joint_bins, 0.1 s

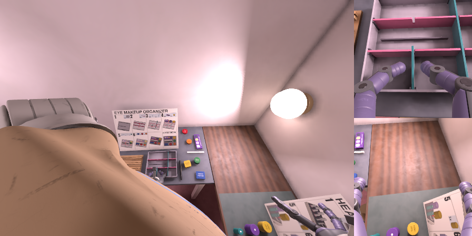R joints 5 55 -25 129 -38 -35 157, 388 -222 300, 63 44 -64, 57 -82 0, 126, tips 0 -74 146, 0 74 147. L joints -28 0 -37 77 65 -22 124, 160 304 27, 45 50 -74, 72 -69 -3, 20, tips 0 19 145, 0 -18 146. Torso joints 705. Base. Head 42 48. Camera 70 51 793, 49 45 -74, 67 -74 0

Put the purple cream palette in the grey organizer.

128 128 128 128 128 128 128 255 128 128 128 128 128 128 124 130 127 140 133 126 120 41 128 128 128 128 128 128 128 128 128 128 128 128
